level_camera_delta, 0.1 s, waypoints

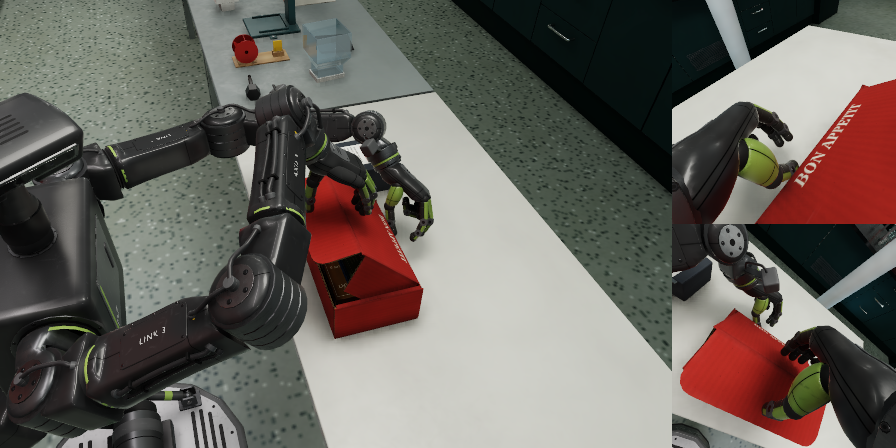R 3 646 718, -11 99 -3, 95 11 28, 70, tips 15 3 125, 21 87 125, 4 89 125, -12 90 122, -27 92 108. L 144 798 800, -13 87 -47, -97 -2 24, 26, tips 15 -27 124, 24 -68 125, 6 -68 125, -10 -40 66, -21 -39 59. Base. Camera 866, 1 70 72, 100 -1 0

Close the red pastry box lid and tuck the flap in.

R500504502498500505499t500498499i500502500m500501500r500500500l500501500 L500500500500500500501t500501500i500500500m500499500r500500500l500500500 B500500500
